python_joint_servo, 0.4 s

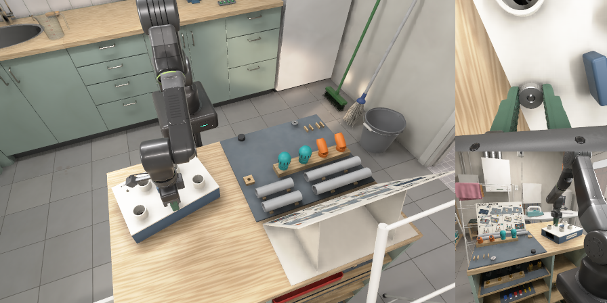R joints 9 45 75 0 60 -98, 600 -150 79, 0 0 -100, -100 2 0, 26. Torso joints 467. Base. Camera 1084 -108 800, -64 19 -74, 33 94 -5
arm.servo_j([0.153, 0.785, 1.313, -0.001, 1.040, -1.704])
arm.gripper.move(0.026)
torso.move(0.467)
base.move(0.000, 0.000, 0.000)

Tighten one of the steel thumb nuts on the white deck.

arm.servo_j([0.153, 0.786, 1.312, -0.003, 1.042, -0.829])
arm.gripper.move(0.012)
base.move(0.000, 0.000, -0.001)
